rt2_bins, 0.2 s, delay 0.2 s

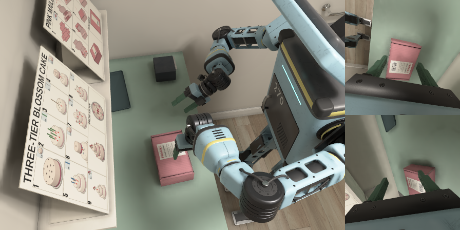R 440 -153 187, 77 12 -63, -62 -8 -78, 80. L 453 84 202, 18 3 -98, 98 11 18, 80. Base. Camera 558 560 1184, -6 -56 -83, -99 12 0

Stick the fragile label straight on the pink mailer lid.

1 128 128 128 128 128 128 69 128 128 128 128 128 128 71 128 128 128
